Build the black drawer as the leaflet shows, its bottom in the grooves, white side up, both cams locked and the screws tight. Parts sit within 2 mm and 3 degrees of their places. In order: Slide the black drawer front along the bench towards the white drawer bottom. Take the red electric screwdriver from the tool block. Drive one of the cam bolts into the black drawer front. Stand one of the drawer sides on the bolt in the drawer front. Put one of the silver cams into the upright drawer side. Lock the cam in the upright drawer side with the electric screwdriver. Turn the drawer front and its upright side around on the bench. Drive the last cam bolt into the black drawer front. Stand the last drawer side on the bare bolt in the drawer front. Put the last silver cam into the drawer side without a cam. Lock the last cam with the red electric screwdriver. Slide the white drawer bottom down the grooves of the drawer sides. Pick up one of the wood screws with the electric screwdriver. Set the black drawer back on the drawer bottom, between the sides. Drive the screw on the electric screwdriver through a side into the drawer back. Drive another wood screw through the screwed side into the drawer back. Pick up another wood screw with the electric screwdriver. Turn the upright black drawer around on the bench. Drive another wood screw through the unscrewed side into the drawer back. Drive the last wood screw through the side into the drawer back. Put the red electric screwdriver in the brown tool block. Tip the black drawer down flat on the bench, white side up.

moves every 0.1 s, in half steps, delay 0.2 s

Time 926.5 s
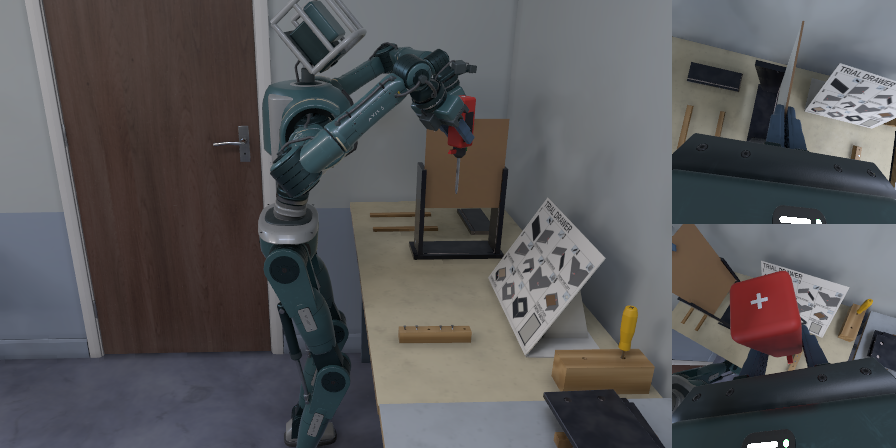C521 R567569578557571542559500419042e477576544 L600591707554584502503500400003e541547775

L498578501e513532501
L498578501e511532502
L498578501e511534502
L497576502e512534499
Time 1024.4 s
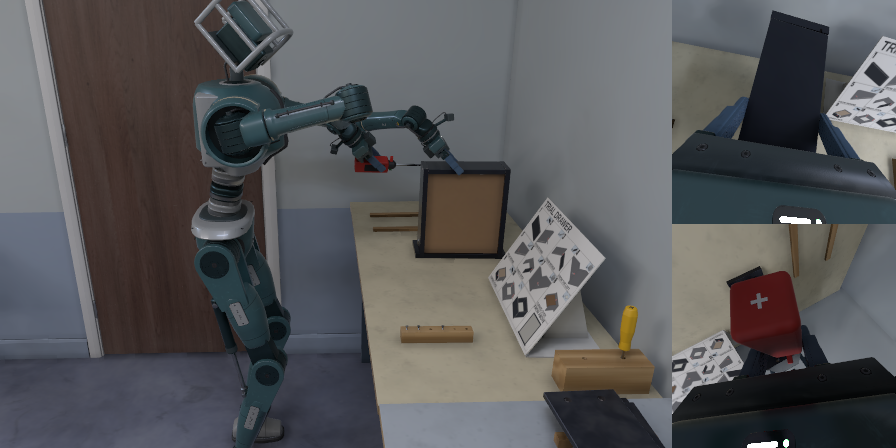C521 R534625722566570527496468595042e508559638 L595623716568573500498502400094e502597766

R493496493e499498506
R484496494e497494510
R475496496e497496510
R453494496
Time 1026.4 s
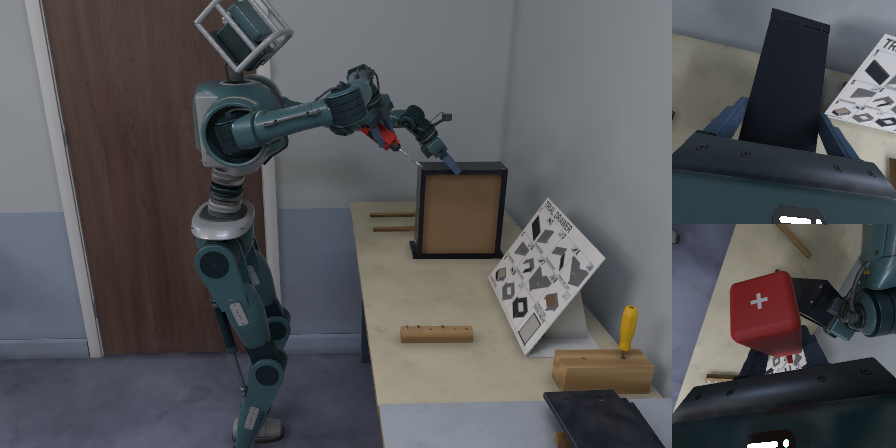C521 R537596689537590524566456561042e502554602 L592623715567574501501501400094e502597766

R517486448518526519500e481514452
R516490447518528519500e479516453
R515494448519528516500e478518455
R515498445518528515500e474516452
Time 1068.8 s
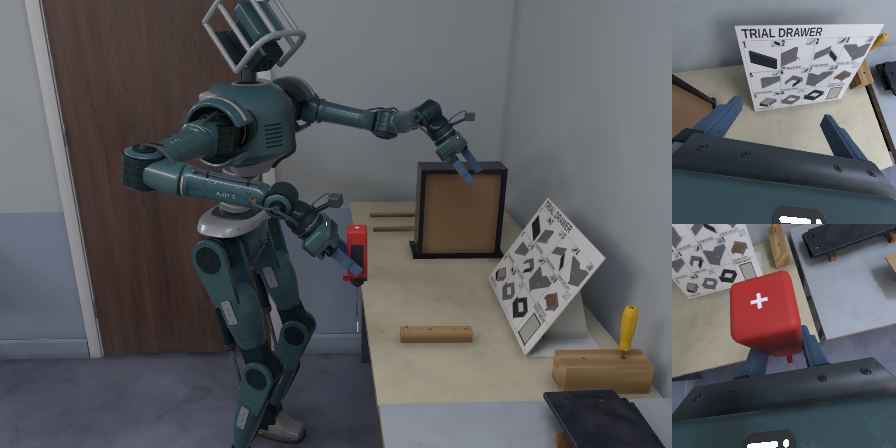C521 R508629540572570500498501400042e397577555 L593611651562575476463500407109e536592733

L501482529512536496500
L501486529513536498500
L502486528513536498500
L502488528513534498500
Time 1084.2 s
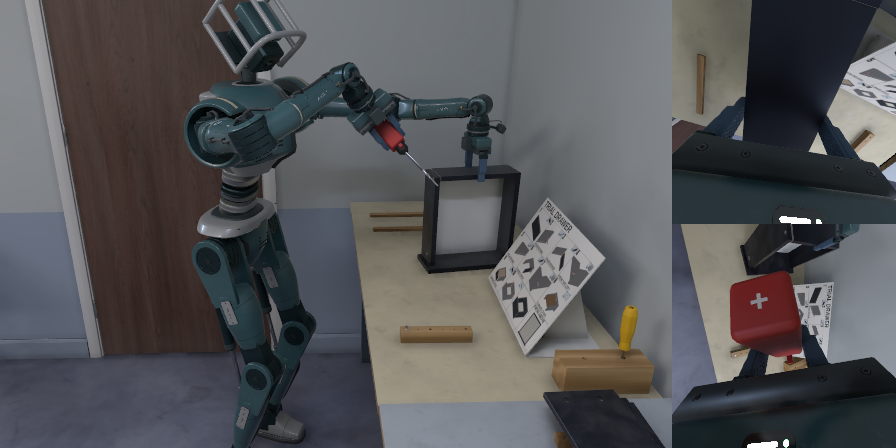C521 R534583630559577525572436526042e456563562 L604625699501600501518501402094e538581736

R491520553479472488500e524490517
R488522552481472487500
R487528551481470487500
R487530551481470487500
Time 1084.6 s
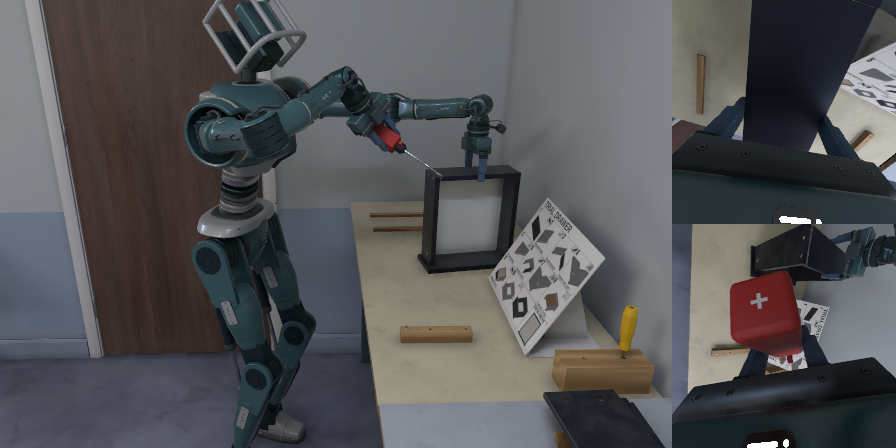C521 R533587641559576526559437551042e461561565 L604625699501600501518500402094e538581736

R486534549481472487500
R484538550481472487500
R483542549481472487500
R482546547482472485500
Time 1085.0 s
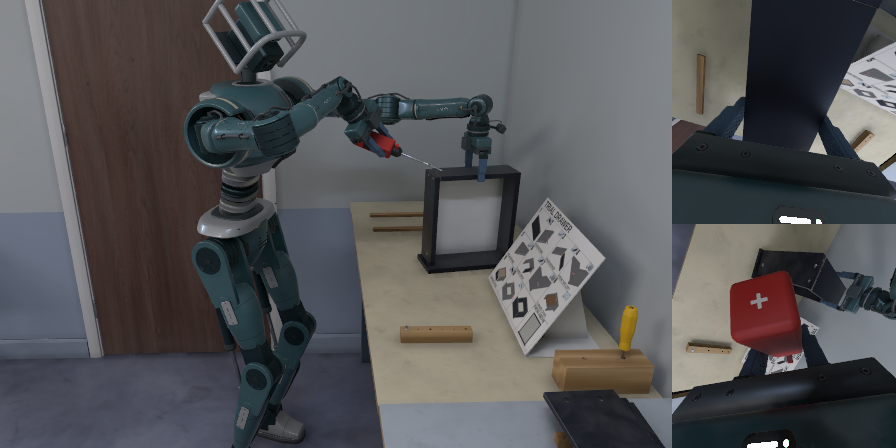C521 R530595652561574528539441570042e467563569 L604625699500600501518500402094e538581736

R479550547482472485500
R477554548482472485500
R477558548481470484500
R478562545481472484500
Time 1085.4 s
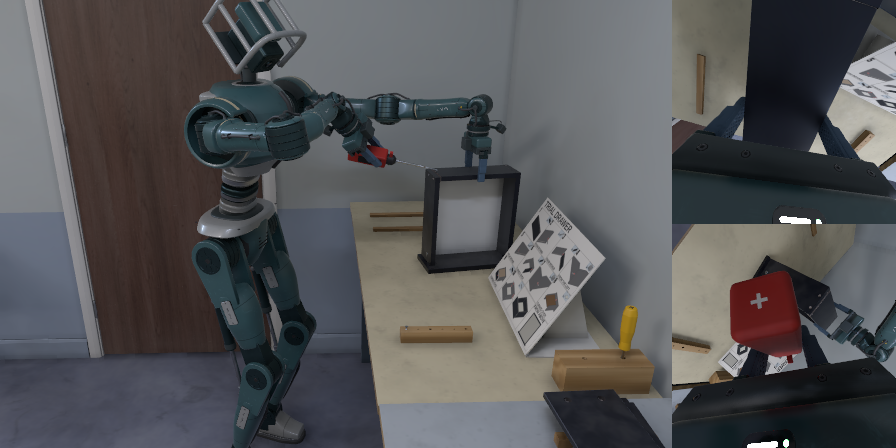C521 R527605662562572531517449584042e473567573 L604625699500600501518500402094e538581736

R475566545481472484500
R481566543482474485500
R503548535488480489500
R523528525493488493500
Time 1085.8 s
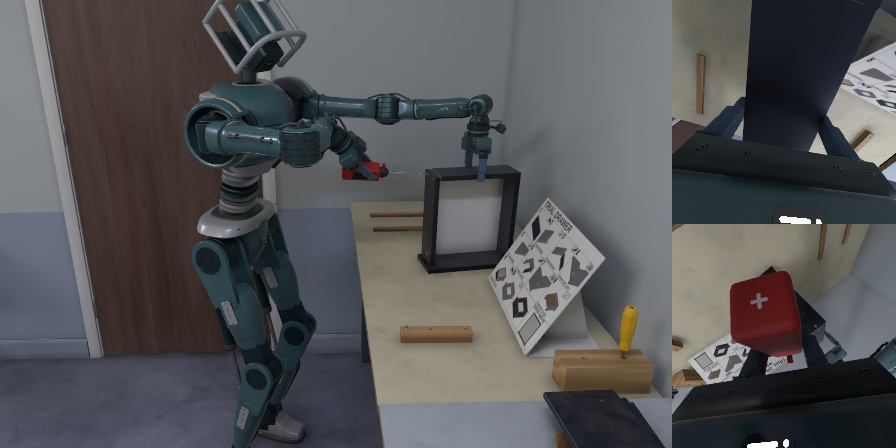C521 R522619672564569535493460591042e480574579 L604625699500600501518500402094e538581736

R524510513498494497500
R512504506
hold
hold
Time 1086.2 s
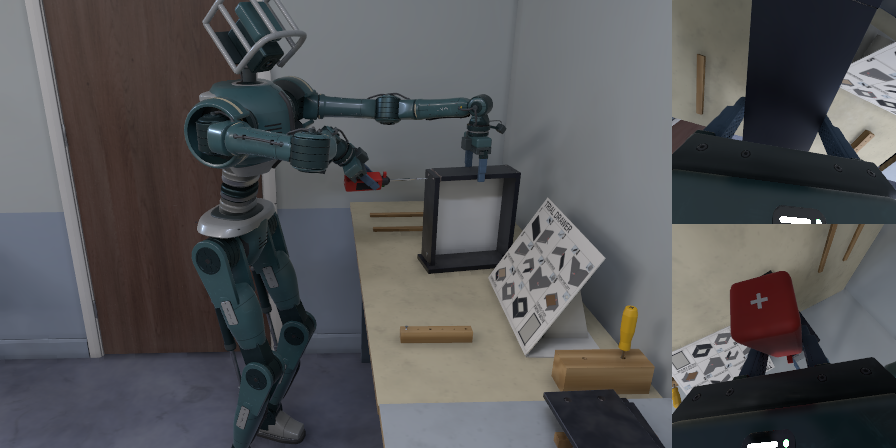C521 R526625677564568537483465592042e482576583 L604625699500600500518500402094e538581736

hold
hold
hold
R498496501
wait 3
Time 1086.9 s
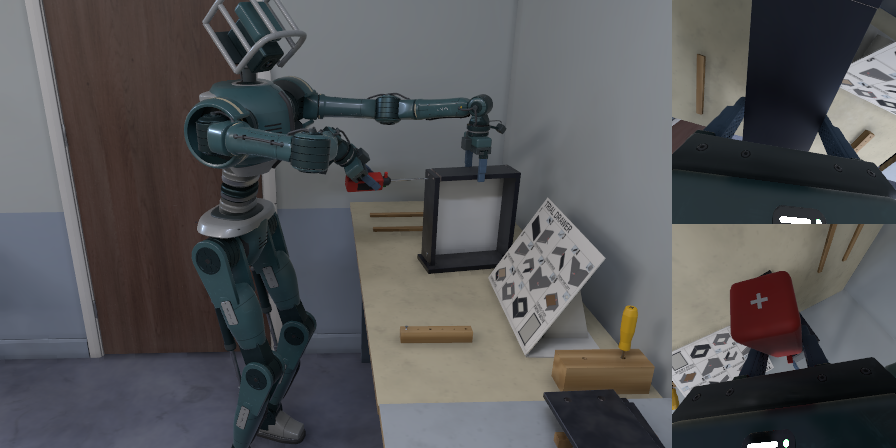C521 R526625677564568537483465592042e482576583 L604625699500600501518500402094e538581736

L498496501500500500500
L498500501499500498500
hold
hold
hold
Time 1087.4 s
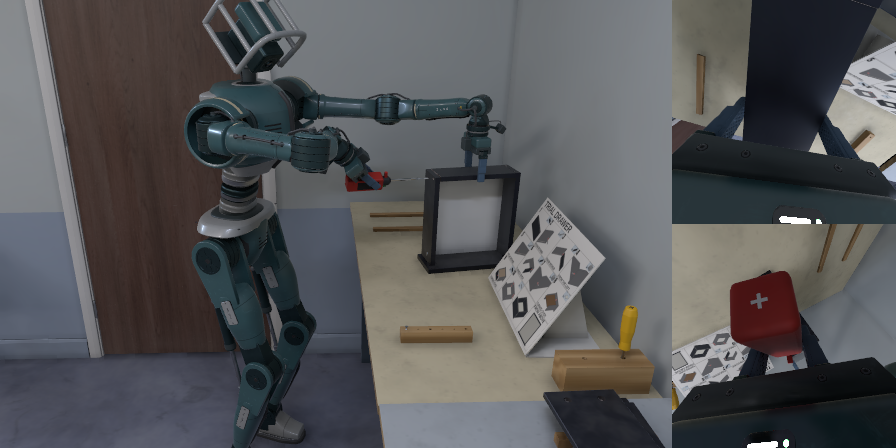C521 R526625677564568537483465592042e482576583 L603625699501600501518500402094e538582737

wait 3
L501502502499500498500
L501504502500500497500
hold
hold
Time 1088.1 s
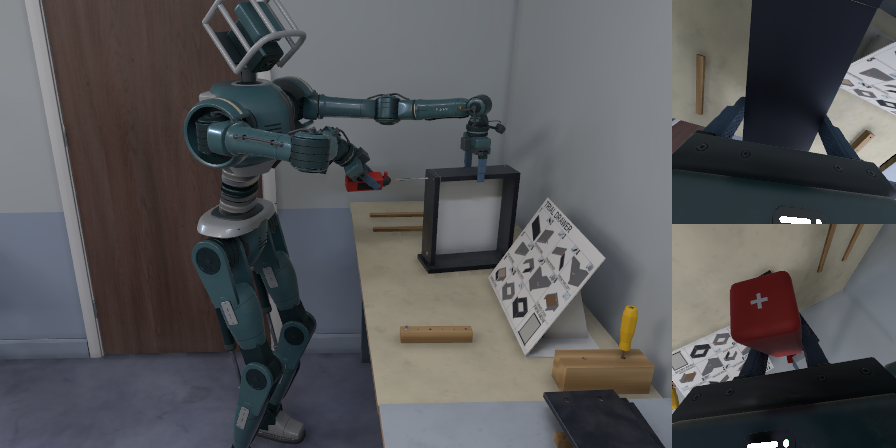C521 R526625677564568537483465592042e482576583 L603625699501600501518500402094e538582737

hold
R501500509500502500500 L501502502
R503502515 L501502502499504498500
R508502514500502500500
R510500510500502500500
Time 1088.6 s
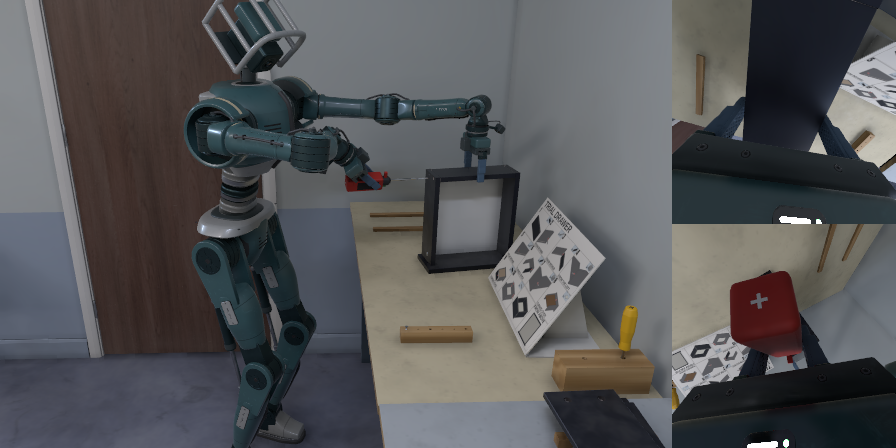C521 R526625678564568536484465592042e484577585 L603625699502600501518500402094e538582737

R509498506
R504498502
hold
hold
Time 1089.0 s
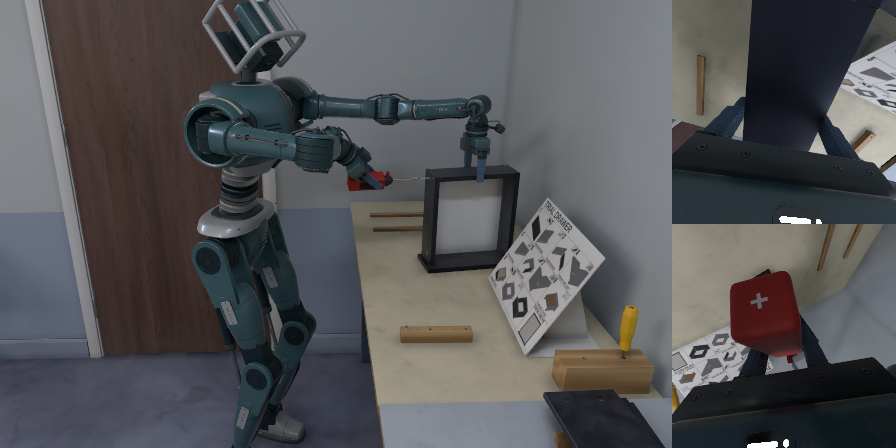C521 R528625680565568535485466593042e485577587 L603625700502600501517500401094e538582737

R505500504
R511500505
R513500505
R514500502
R514498502
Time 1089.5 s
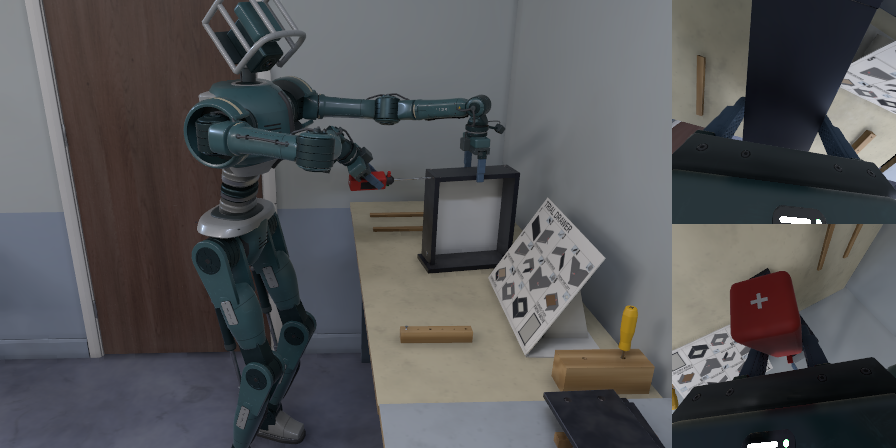C521 R529626681565568536485466593042e485577587 L603625700502600501517500401094e538582737

R512498504
R508498501
hold
hold
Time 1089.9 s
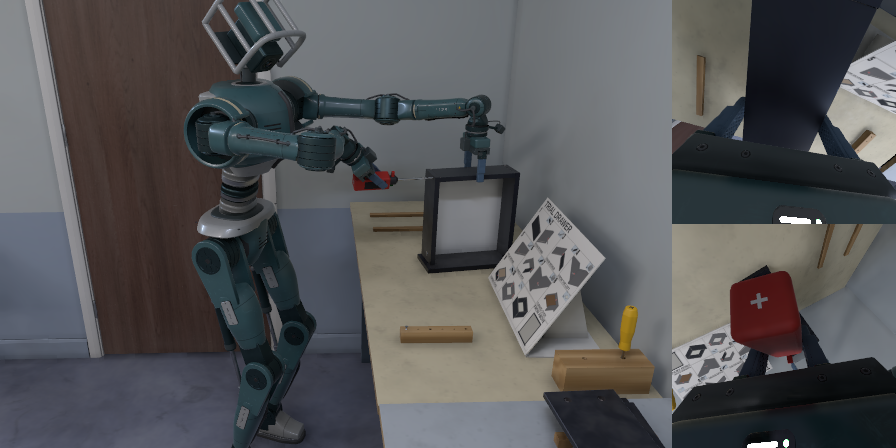C521 R532626681565568536485466593042e486577588 L603625700502600501517500401094e538582738

hold
hold
hold
R501500502
hold
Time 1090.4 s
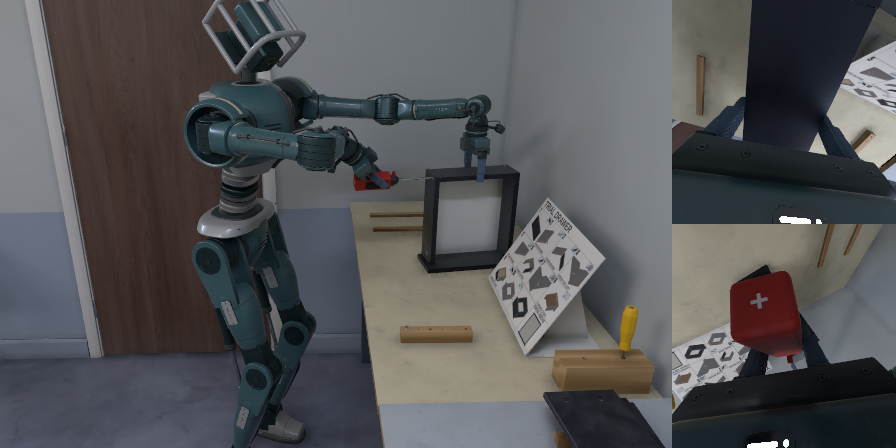C521 R532626681565568536485466593042e486577588 L603625700502600501517500401094e538582738

hold
hold
R506498501
R508498501
R511498502
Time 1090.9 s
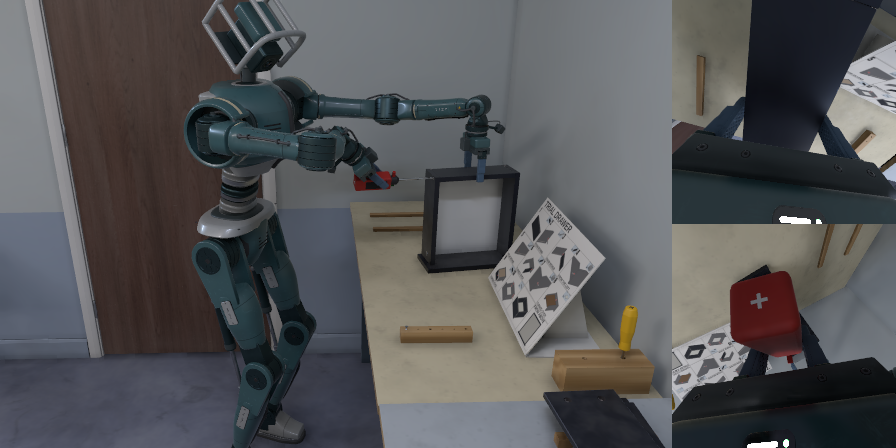C521 R532626681565568536485466593042e486577588 L603625700502600500517500401094e538582738

R510500500
R510498500
R510498500
R513498501
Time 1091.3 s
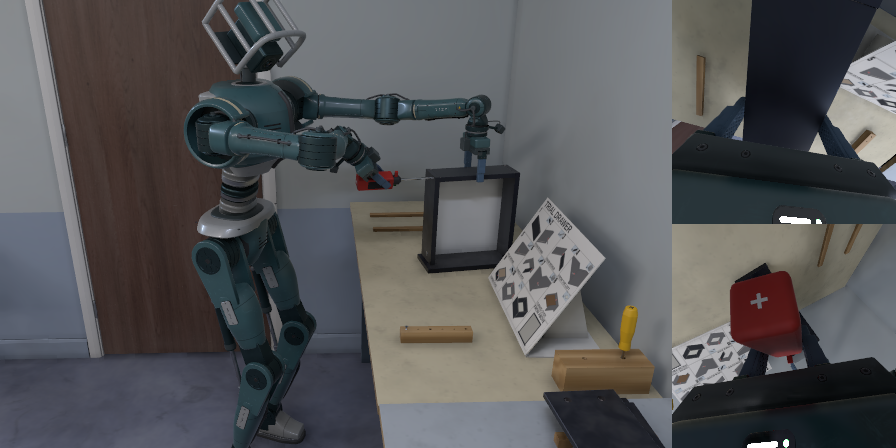C521 R534626682564568536485465593042e486577589 L603625700502600500517500401094e538582737

R513498501
R513498501
R513498501
hold
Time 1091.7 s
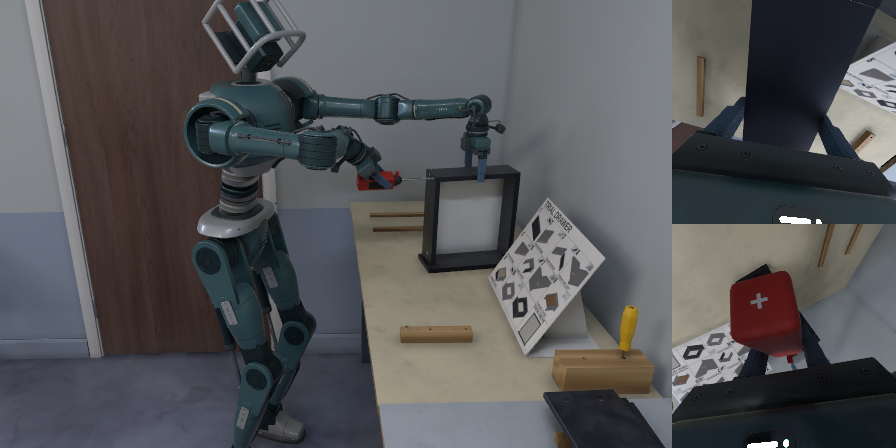C521 R535626682564568535485466593042e487576589 L604625700502600500517500401094e538582737

R513498501
R513498501
hold
R514498502
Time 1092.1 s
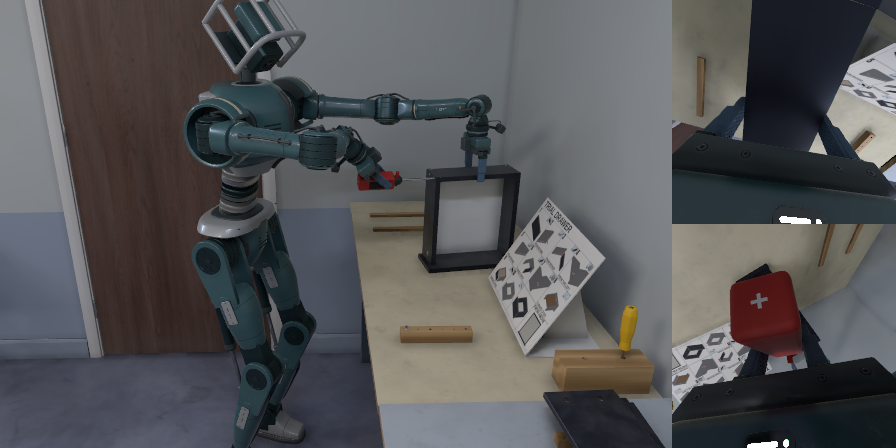C521 R535626682564568535485466593042e487576590 L604625700502600500517500401094e538582737

hold
hold
R513498501 L495502496500502500500
hold
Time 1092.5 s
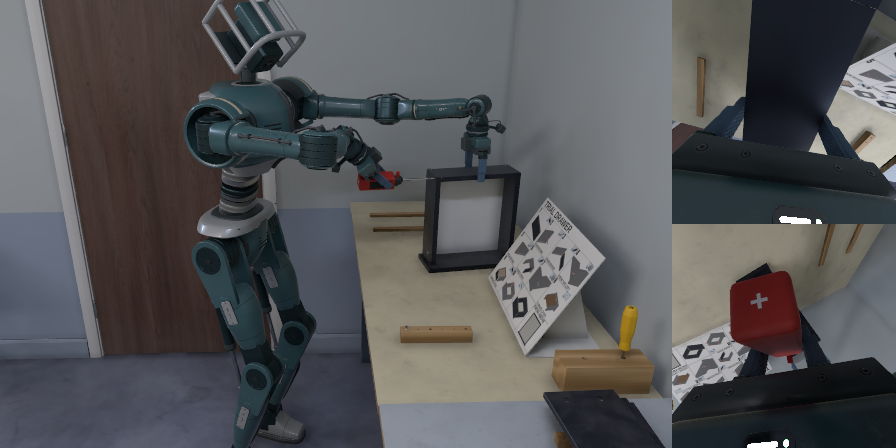C521 R535626682564568535486466593042e487576590 L604625700502600500517500401094e538582737

R513498501
hold
hold
hold
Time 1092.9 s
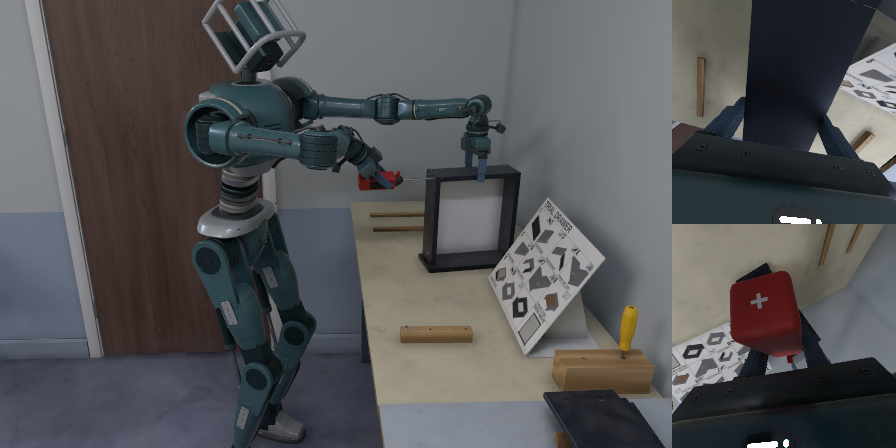C521 R536626682564568535486466593042e487576590 L604625700502600501517500401094e538582737

hold
R513498501
hold
R514498502
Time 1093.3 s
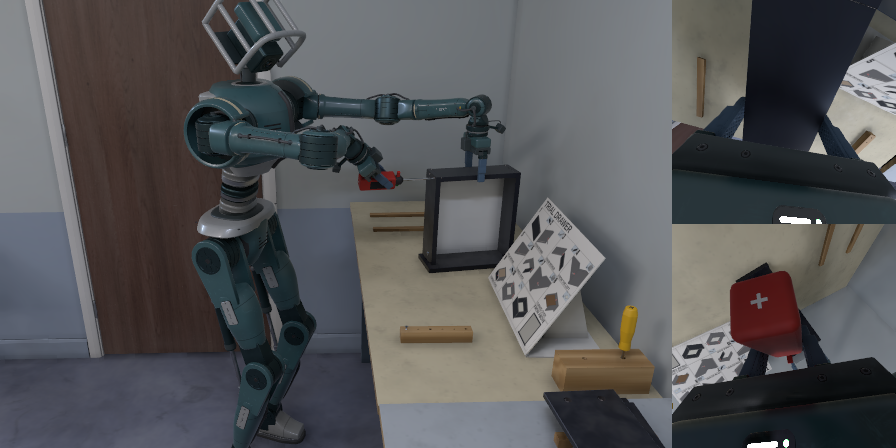C521 R536626682564568535485466593042e487576590 L604625700502600501517500401094e538582737

hold
hold
hold
R514498502
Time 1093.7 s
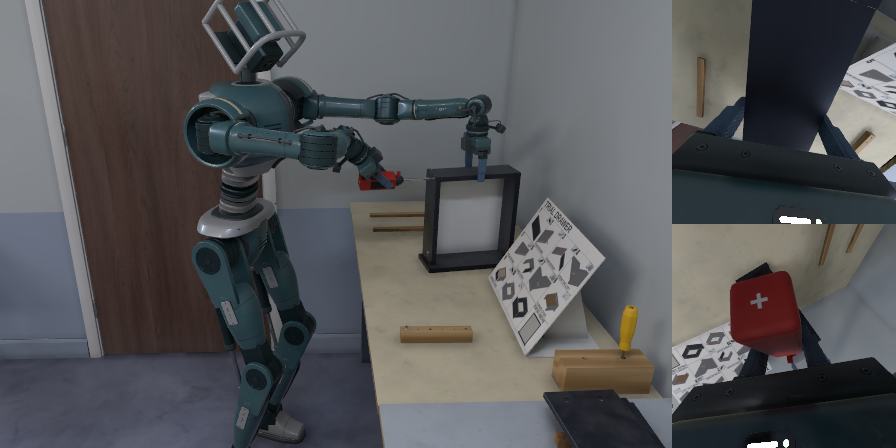C521 R536626682564568535486466593042e487576590 L604625700502600501517500401094e538582737

hold
R516498501
hold
hold
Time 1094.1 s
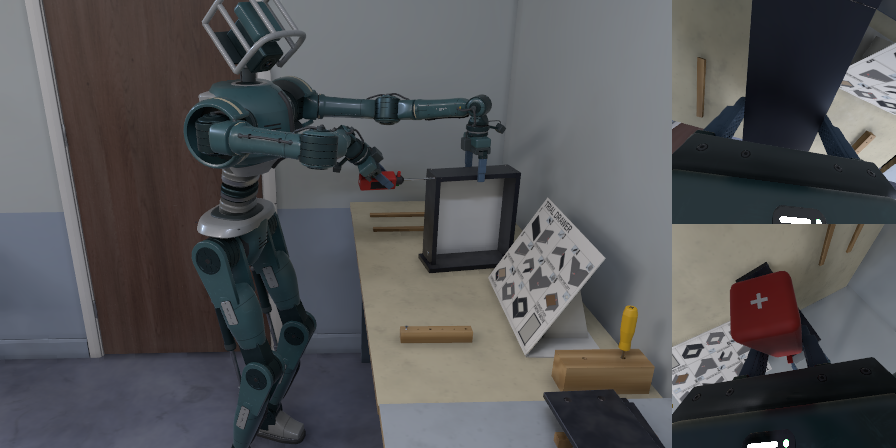C521 R536626682564568535486466593042e487576590 L604625700502600501517500401094e538582737

hold
hold
hold
hold
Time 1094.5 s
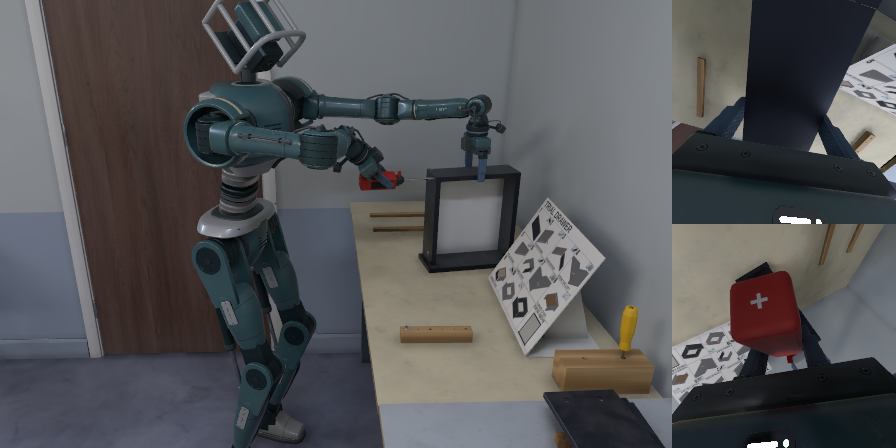C521 R536626682564568535485466593042e487576590 L604625700502600501517500401094e538582737

hold
R514498502
hold
hold
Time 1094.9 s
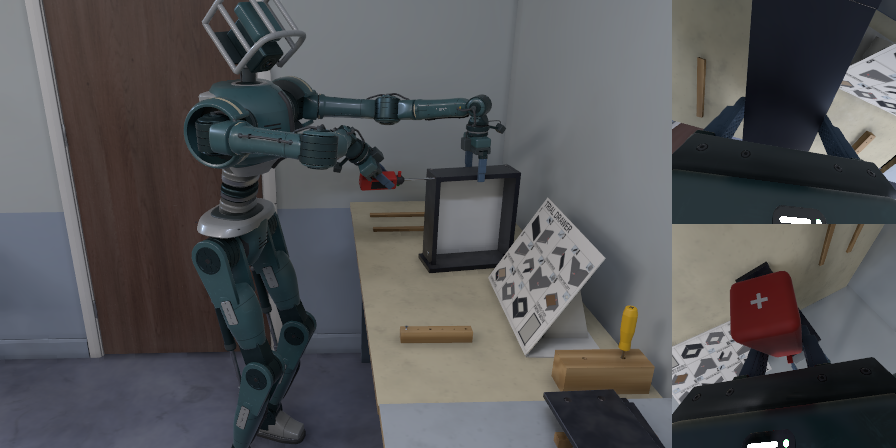C521 R537626682564568535485466593042e487576590 L604625700502600501517500401094e538582737

R516498501
hold
hold
hold
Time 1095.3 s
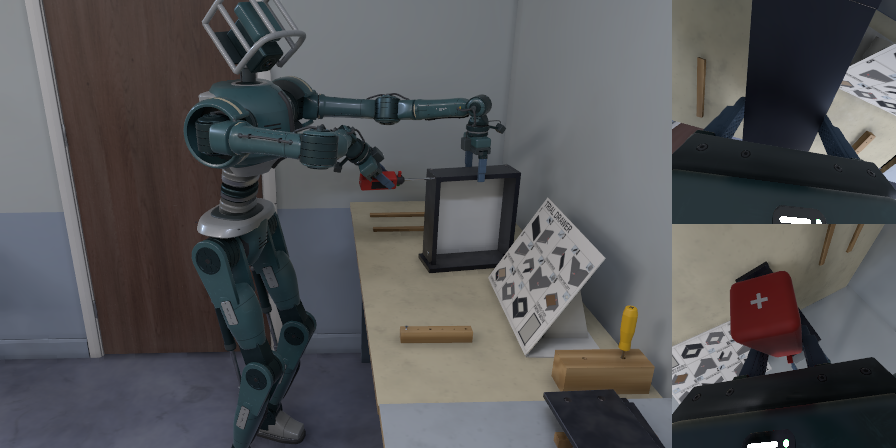C521 R537626682564568535485466593042e487576590 L604625700502600501517500401094e538582737

R516498501
hold
hold
R517498503
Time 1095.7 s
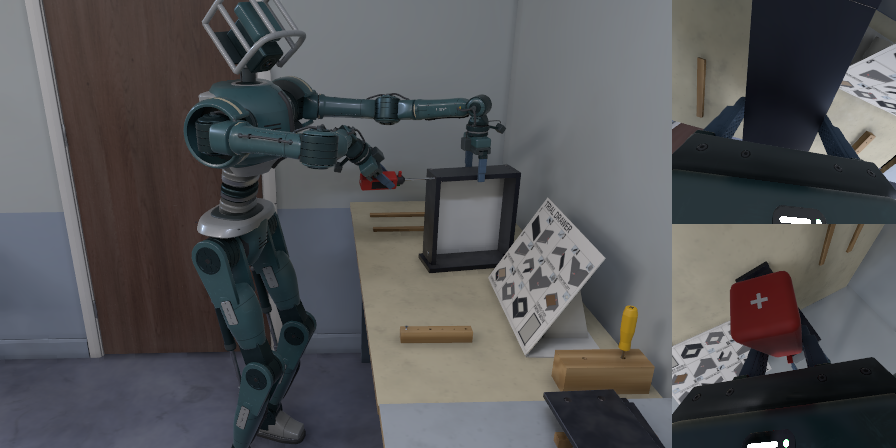C521 R537626682564568535485466593042e487576590 L604625700502600501517500401094e538582737

hold
hold
hold
R516498501
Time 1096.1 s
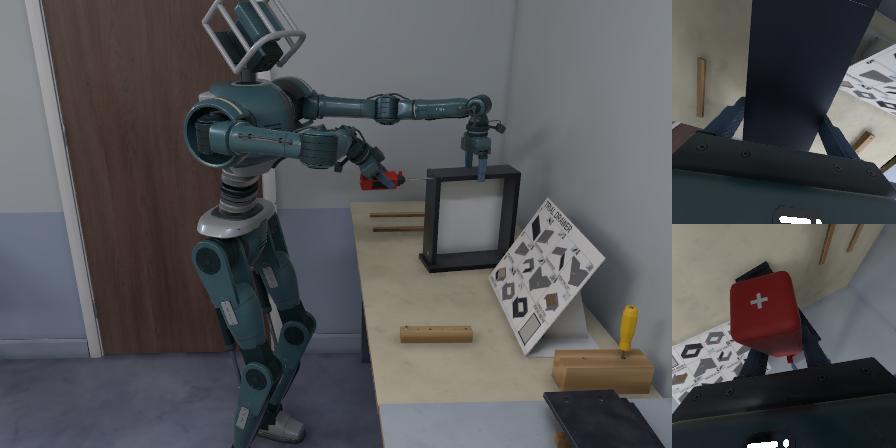C521 R537626682564568535485466593042e487576590 L604625700502600501517500401094e538582737

hold
R517498503
hold
hold
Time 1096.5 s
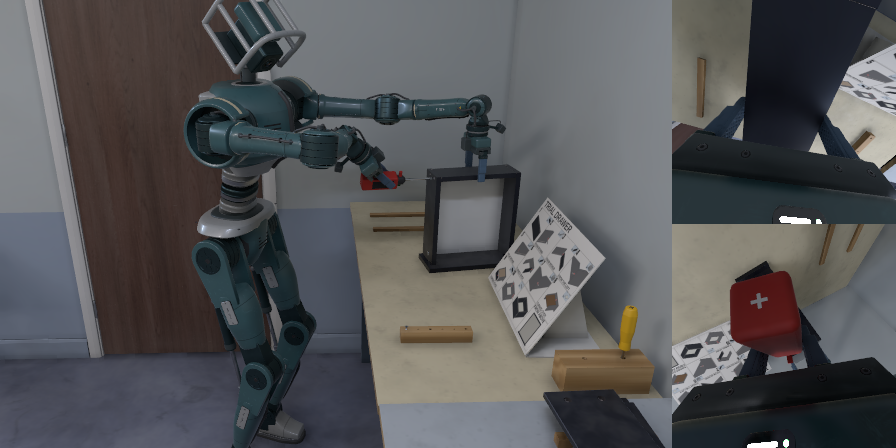C521 R537626682564568535485466593042e487576590 L604625700502600501517500401094e538582737

R518498502
hold
hold
hold
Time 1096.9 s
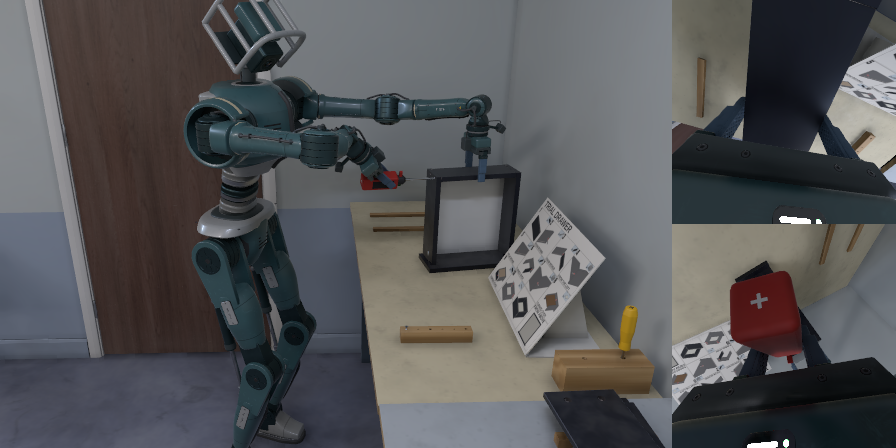C521 R538626682564568535485466593042e487576591 L604625700503600501517500401094e538582737

hold
R517498503
hold
R518498502
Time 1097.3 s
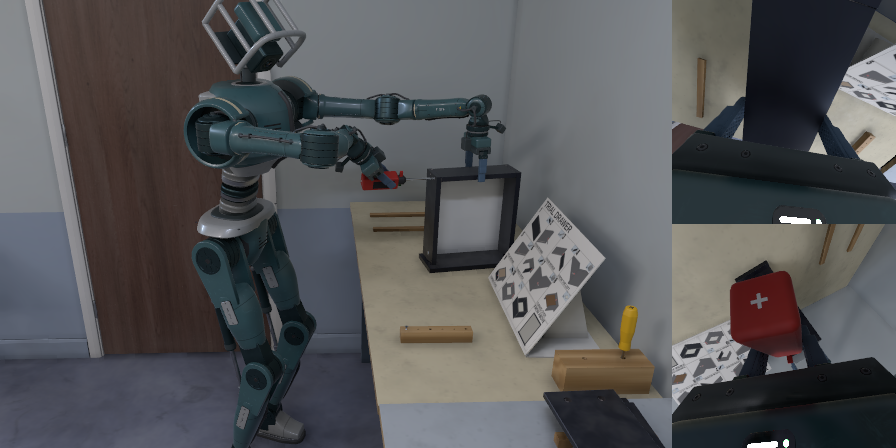C521 R538626682564568535485466593042e487576591 L604625700503600501517500401094e538582737

hold
hold
R518498502
hold
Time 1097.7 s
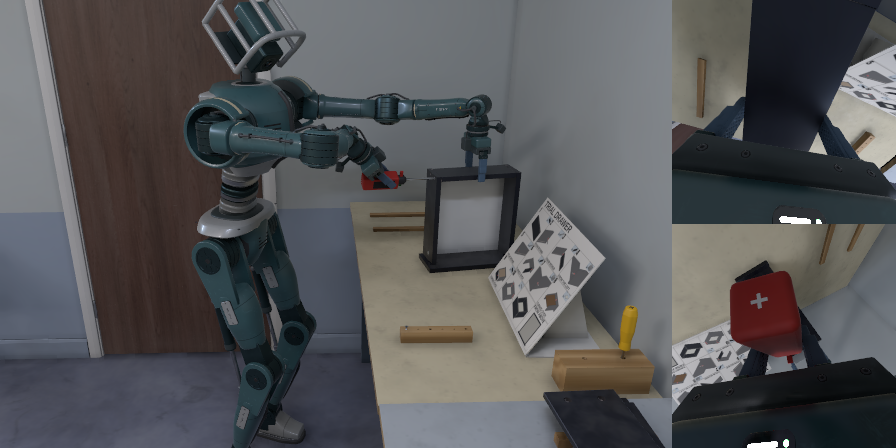C521 R538626682564568535485467593042e487576591 L604625700503600501517500401094e538582737

R518498502
hold
R518498502
hold
